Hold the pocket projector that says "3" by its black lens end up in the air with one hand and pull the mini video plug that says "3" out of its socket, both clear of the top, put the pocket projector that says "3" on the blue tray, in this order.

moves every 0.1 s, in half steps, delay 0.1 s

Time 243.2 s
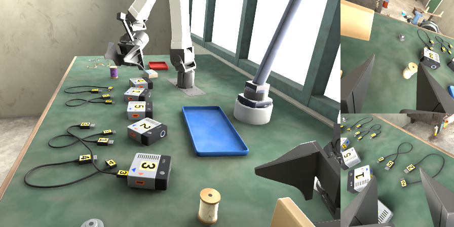C525 R451550463461540417409501542075 L527551302405530500495485599075

hold
R501498493503494505500 L496498505493506496500
R501494483510484513500 L490494512484516492500
R504490470516474524500 L486488520469528484500
R506488461520466532500 L484484528457538480500
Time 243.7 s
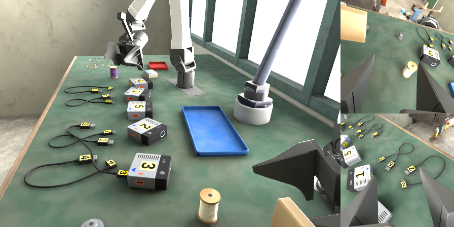C525 R451550461464540416407496537075 L526550303406533504501491600075

R506488455522462536500 L483486533451544480500
R504488454522460539500 L481490539450546482500
R504488454521460541500 L481492539452546483500
R503490456519460542500 L481492539452548486500
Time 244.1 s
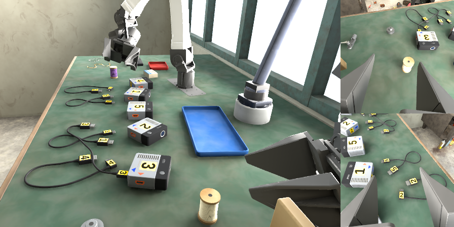C525 R452548452475544413405472513075 L523548309413546516528519594075

R502492457518460544500 L483494536452550486500
R502490457518460544500 L483496536452550489500
R505488457517460543500 L486500535454550490500
R505488457514458543500 L485502534455550491500
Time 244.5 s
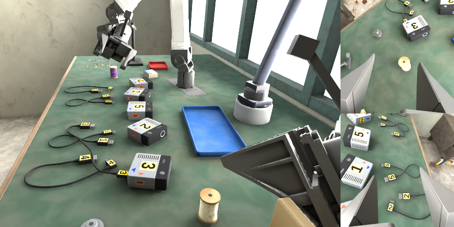C525 R454546444486547413415450487075 L519547316424559526556541572075

R505490457511458543500 L483504533455552491500
R503492456509458542500 L482502531454552493500
R504494454509460539500 L479498532452558502500
R506496455508460538500 L475496524451558506500
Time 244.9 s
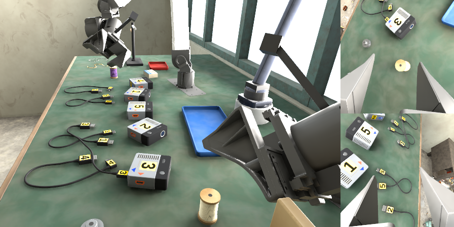C525 R455545436496550413437432464075 L517548323437571531577552537075

R506496455508458538500 L476502519451554506500
R506496455506458536500 L475506521451554506500
R506494455506458536500 L475506521454554506500
R507494457503458537500 L478508520455554504500
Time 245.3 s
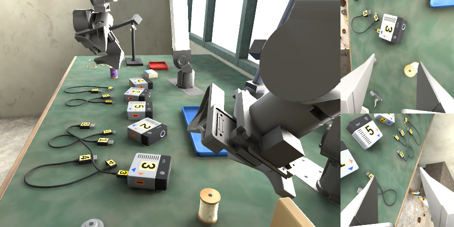C525 R457543428507553415466421449075 L513549328446578530581559492075

R506494458502458538500 L478510520455554504500
R506496458500458537500 L478512520455554507500
R507496457500458537500 L476512519457556508500
R506496455499458536500 L477512518458556509500
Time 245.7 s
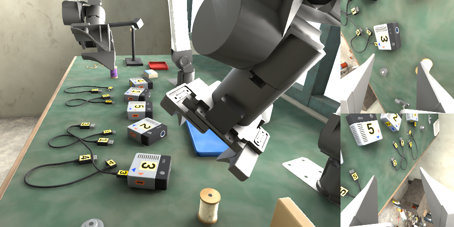C525 R458542420515555418500417444075 L510552333453585525569553450075

R506494455498458537500 L477514518458556509500
R506494455496458536500 L479516516458554509500
R507494457496458536500 L480522515460554508500
R506496458496458536500 L484526513460556508500
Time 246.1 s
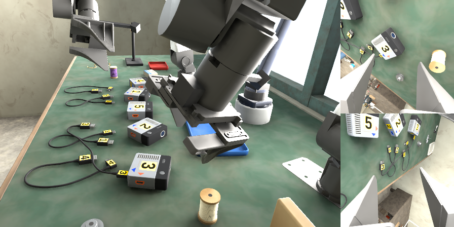C525 R459540412523557422534420451075 L508555336458589519543538418075

R506496458493458536500 L485530511460556508500
R506498458493458536500 L485530511461556509500
R505498460492460535500 L489534509462554508500
R505498463492462532500 L496538507464552506500
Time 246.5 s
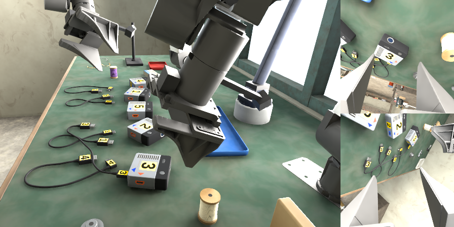C525 R461539404530560425563429468075 L505560339458590511509517402075

R504496467493466528500 L498542506471540504500
R502498473495474522500 L496548505483526502500
R500500482498482514500 L496542502490514499500
hold
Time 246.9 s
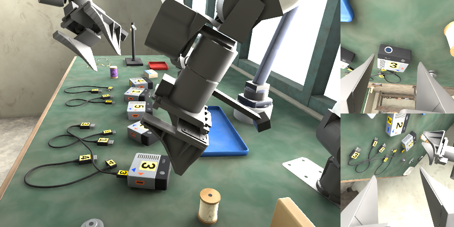C525 R462538398534561428578439485075 L504567340457590507486501401075

hold
hold
L502508501
L499514504500500500500
L495518509503498500500
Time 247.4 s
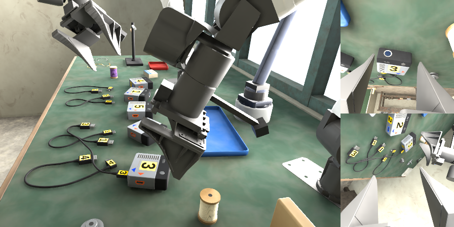C525 R462538398534561429579440487075 L504568340457590507485500401075

L489522509503498500500
L484522507502500501500
L481530505
L479536506
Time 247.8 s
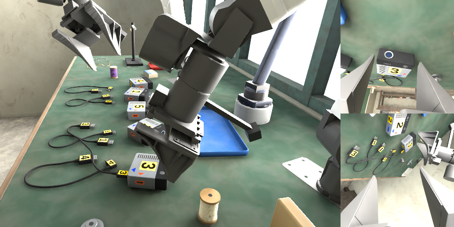C525 R462538398534561429579440487075 L501571341456589507486501401075

L481536507
L484528507
L491518505
hold
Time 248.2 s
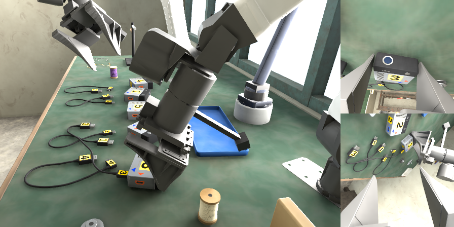C525 R462538398534561429579440487075 L497576341456590507486501401075

hold
L495504506502500501460
L495504506502500501460
L495504503502500501490
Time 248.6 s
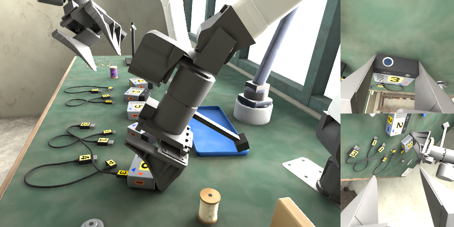C525 R462538398534561429579440487075 L497576342456590508486501401070

L495504503502500501490
R499504494502496501500 L495500503500500500490
R499500476499490507500 L496482502
R497494453496482515500 L496460499500502503500
R496490429489472522500 L491436498502514507500
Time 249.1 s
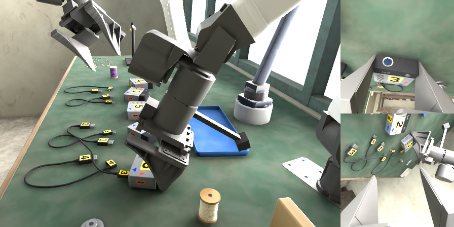C525 R462537395535561429581442490075 L498576341458591507486501401070

R495492412488464527500 L480418499503530513500
R497498407487462531500 L471412494504542517500
R500504409487460531460 L468418492504546517500
R505510416486460530460 L469434490504548514500
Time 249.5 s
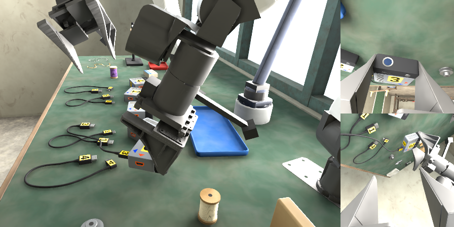C525 R461535380540562432589457513075 L498565340459590516467502406070

R506514421486460530463 L469444490503548513500
R511518431487460531500 L467454486504550511500
R511522436487460531500 L464462483504548511500
R513524443486462530500 L464470481507546511500
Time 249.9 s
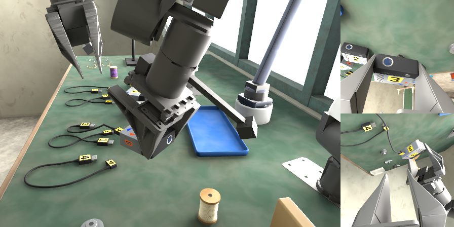C525 R462536366544563436589478540034 L494558338463588530439501421070

R514528449487466528500 L464474481507542511500
R516532462492474519500 L466478482505536509500
R514536470496480515500 L470480486504528508500
R510530482 L478484492
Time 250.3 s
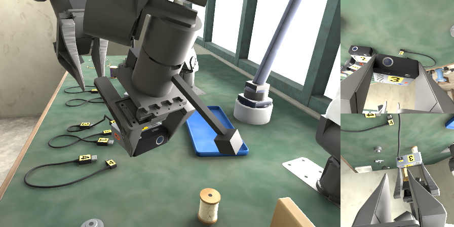C525 R465540358547565440582494557034 L490555334469586540421500438070

hold
L487490503503502505500
hold
R503512497
R510520488503500500500
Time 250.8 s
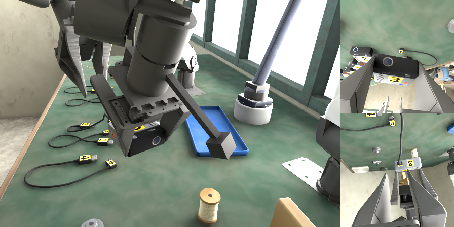C525 R466542357547565440580497560034 L489555333470586541419500441070

R522528477504500498500
R528532469
R531534466
R529540465504500498500
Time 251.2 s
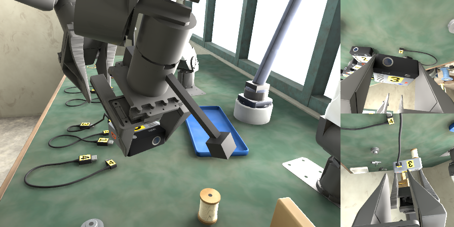C525 R469544353547565441580496560034 L489555333470586541419500441070

R528544466
R527548471
R526546475
R521542481
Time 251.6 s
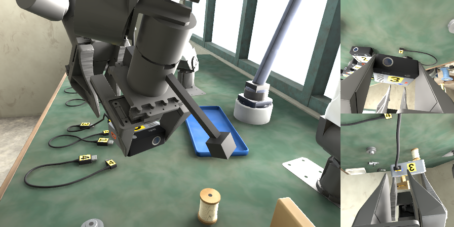C525 R474548347548565441580496560034 L489555333470586541419500441070

R514536486504500498500
R508530491
hold
hold
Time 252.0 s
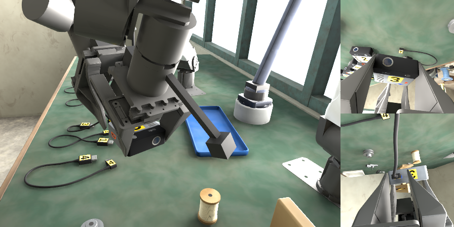C525 R477552344548565441580496560034 L489555333470586541419500441070

hold
R504518498504500498467
hold
hold
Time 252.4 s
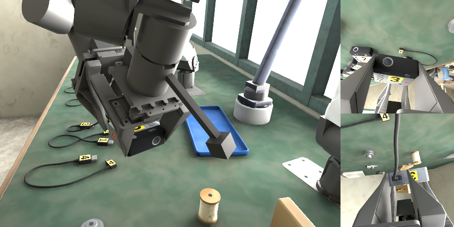C525 R477552344548565441580495560022 L489555333470586541419500441070

L487490503
R500516503506502499500 L490492499502502504500
R480520517510506503500 L511502481495496493500
R462524536518512507500 L533514460486490483500
R448530553526518509500 L559522442477484471500
R434534570534522513500 L580528426471480460500
R419540588540528515500 L600532411464476452500
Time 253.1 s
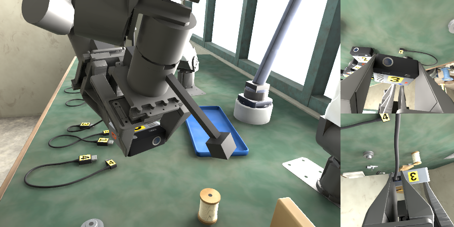C525 R475553345547566441581495559013 L490555332471587540419500441070

R409540596541530516500 L613530405461476447500
R447520557523518506500 L568518447480486468500
R507496498500500500500 L502502507501502498500
R531488479494492498500 L479498519508504509500
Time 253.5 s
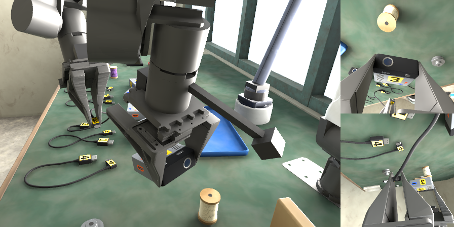C525 R465557354537576447587492549013 L501558322485596525425506434070

L484498516
R509492492
hold
hold
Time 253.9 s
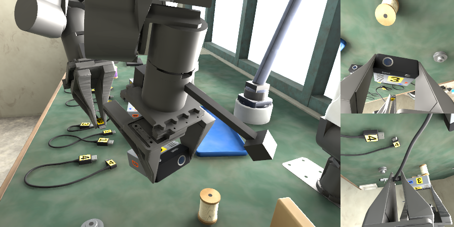C525 R468557352539575446586492551013 L499558324483594528424505435070

hold
L510502529503508503500
R508498494 L526504553505514504500
R513502487500498500500 L544502581506522505500
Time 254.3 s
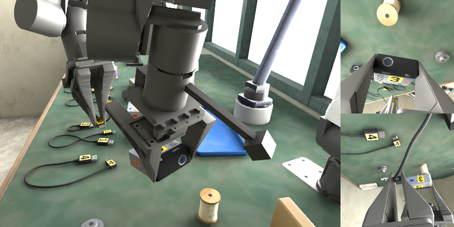C525 R468556352539575446586492551013 L500559326484594528423506437070

R519508477502498504500 L551496595508528509500
R528514469503498505500 L553496604508532512500
R535522464505496507500 L557500607509532511500
R541526464506494505500 L561506608509534508500
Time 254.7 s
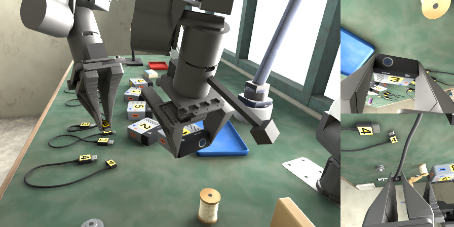C525 R472557349538576447585494552013 L510560343486593534412505452070

R541530464506494505500 L562508604509536508500
R543534468508494506500 L559512598511538509500
R542540475510494506500 L551514592511538509500
R538542477509492508500 L541518579511538509500
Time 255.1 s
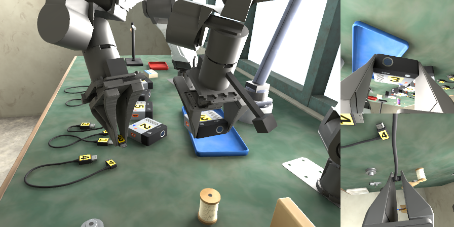C525 R480562343538579452583495556013 L522562361492591540404503474070

R531546479508490509500 L533522564509536511500
R521550484506492508500 L525534545506526508500
R513554490505494504500 L518542531503514503500
R506554492 L510544519
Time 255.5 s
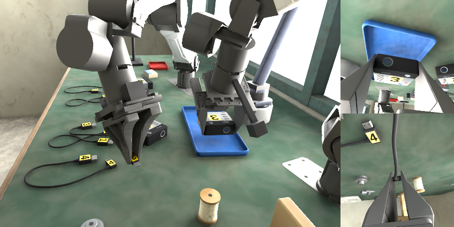C525 R485569340536583457580496560013 L528568370497590543400500493070

R504558498 L502540510
R504558501 L499534504
R505552504 L499526504
R503538503 L499516504
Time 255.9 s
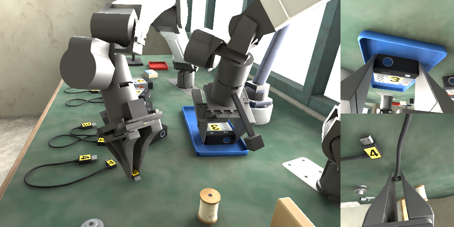C525 R485576339536582456580497560013 L528575372497590544400500494070

hold
hold
R503522503503498500517 L504512498498500499510
R503516503502498501500 L504510498
hold
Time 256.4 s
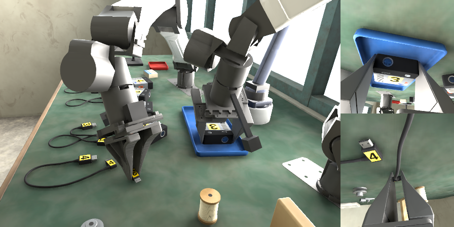C525 R484576339536582456580497560020 L528575373496589545400498494075

R503512505 L505506497
R495488512500500500500 L503484490500500500500
R489456519 L500458482502500501500
R483420530498498499500 L500424469
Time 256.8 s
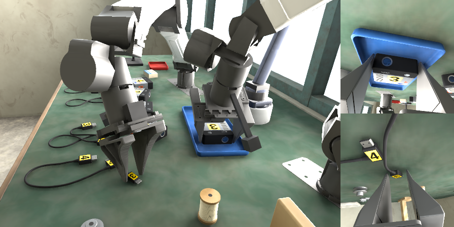C525 R484575340536582456580497560030 L528574372496589545400499494075

R471390535 L496400461
R464378530490500502500 L498398459
R468386523 L502416463
R482418516 L504446477
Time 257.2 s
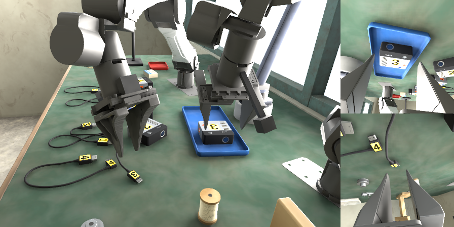C525 R480564346537583458580494560030 L528560365495589545400498494075

R492452506
hold
hold
hold
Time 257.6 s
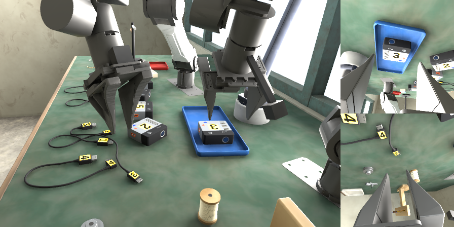C525 R478556348536583457580496560030 L529555361496589545400499494075

hold
hold
hold
hold
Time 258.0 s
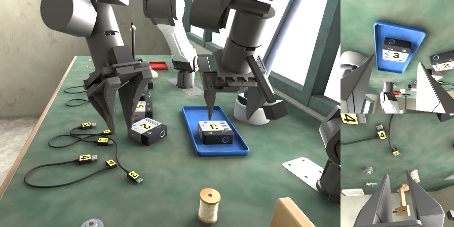C525 R478556348536583457580496560030 L529554361496589545400499494075

hold
hold
hold
hold
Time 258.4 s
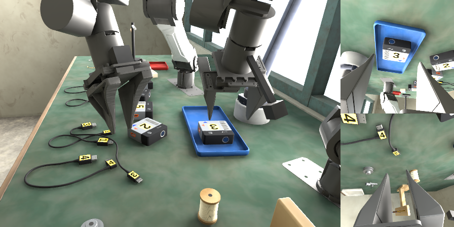C525 R478556348536583457580496560030 L529554361496589545400499494075

done
